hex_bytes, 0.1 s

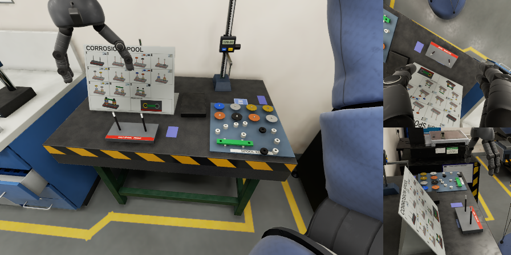R -266 219 476, 0 100 0, -93 0 -37, 144, tips 0 -84 177, 15 82 179, -15 82 179. Base. Camera 531, 0 69 72, 100 0 0

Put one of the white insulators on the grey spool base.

7D06EF8717FE80183828680082C7F68007C57F68007C57F6800800800
